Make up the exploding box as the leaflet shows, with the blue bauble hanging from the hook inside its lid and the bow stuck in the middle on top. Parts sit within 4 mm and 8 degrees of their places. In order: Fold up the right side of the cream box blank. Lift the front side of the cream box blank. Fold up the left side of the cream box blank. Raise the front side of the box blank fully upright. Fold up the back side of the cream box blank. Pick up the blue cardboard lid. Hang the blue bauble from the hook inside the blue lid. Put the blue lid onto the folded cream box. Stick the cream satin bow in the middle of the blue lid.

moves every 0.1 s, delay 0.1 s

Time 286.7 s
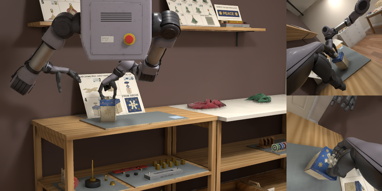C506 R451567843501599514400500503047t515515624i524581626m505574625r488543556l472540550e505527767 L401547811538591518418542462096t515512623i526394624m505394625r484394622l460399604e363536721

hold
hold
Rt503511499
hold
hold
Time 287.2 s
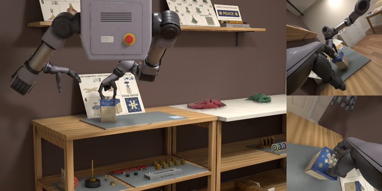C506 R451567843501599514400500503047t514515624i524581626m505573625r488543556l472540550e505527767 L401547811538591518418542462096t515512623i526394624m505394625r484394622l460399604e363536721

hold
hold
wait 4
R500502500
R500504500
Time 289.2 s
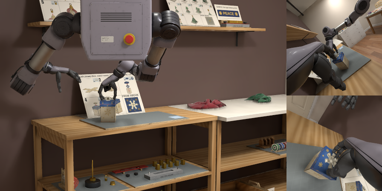C506 R450568843501599514400500503054t515512625i524585626m505576625r488543556l472540550e506527767 L401547811538591518418542462096t515512623i526394624m505394625r484394622l460399604e363536721

Rt500492500i501508500m500513500r500497507l500499504
Ri500504500r500498506l500499505
Ri500500499r500499504l500499504
R500499500i500498500l500499504
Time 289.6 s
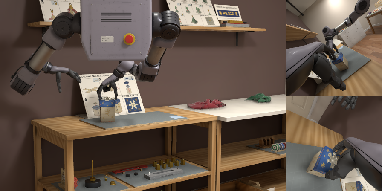C506 R450568843501599514400500503074t514503625i525594626m505591625r489540564l473538556e506527767 L401547811538591518418542462096t515512623i526394624m505394625r484394622l460399604e363536721

R500496500i500497500
R500491500r500500501
R500484500
R503478499500500501500t501498500i500502500m500503500
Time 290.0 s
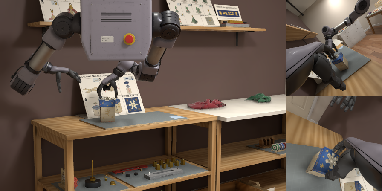C506 R451565843501599514400500503073t514503625i524591625m505591625r489540566l473538559e505527767 L401547811538591518418542462096t515512623i526394624m505394625r484394622l460399604e363536721

R516474493499502505500t501494500i501506500m500506500
R531473486498503510500t500491500i501509500m500509500
R542479481497504513500t500489499i501508500m500510500
R546486479496504515500t500491498i501509499m500510500
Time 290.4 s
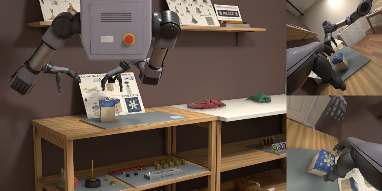C506 R459554839491599513401490506088t515495625i525598626m505598625r489540566l473538559e510531764 L401547811538591518418542462096t515512623i526394624m505394625r484394622l460399604e363536721

R547490478496504516500
R549492477496505516500
R549493478496505516500
R545494480497504515500
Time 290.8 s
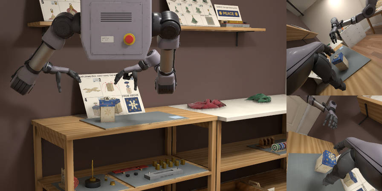C506 R479549829469595510406468514096t515488623i526606624m505606625r489540566l473538559e528541756 L401547811538591518418542462096t515512623i526394624m505394625r484394622l460399604e363536721

R529497487498502510500
R510500495
hold
hold
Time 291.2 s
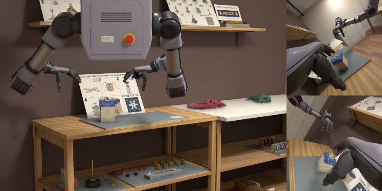C506 R488548825458590509411457517096t515488623i526606624m505606625r489540566l473538559e541545749 L401547811538591518418542462096t515512623i526394624m505394625r484394622l460399604e363536721

hold
hold
hold
hold
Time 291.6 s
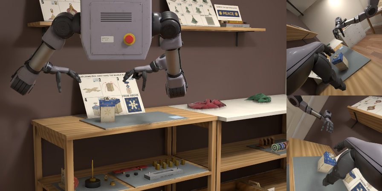C506 R488548825458590508411457518096t515488623i526606624m505606625r489540566l473538559e541545749 L401547811538591518418542462096t515512623i526394624m505394625r484394622l460399604e363536721

hold
hold
hold
hold
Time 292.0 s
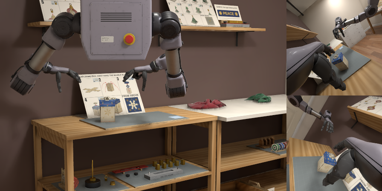C506 R488548825458591508411457518096t515488623i526606624m505606625r489540566l473538559e541545749 L401547811538591518418542462096t515512623i526394624m505394625r484394622l460399604e363536721

hold
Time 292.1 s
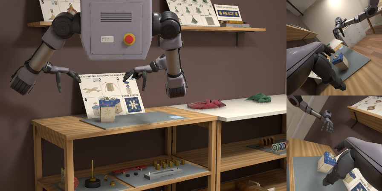C506 R488548825458591508411457518096t515488623i526606624m505606625r489540566l473538559e541545749 L401547811538591518418542462096t515512623i526394624m505394625r484394622l460399604e363536721

hold
hold
hold
hold
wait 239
done
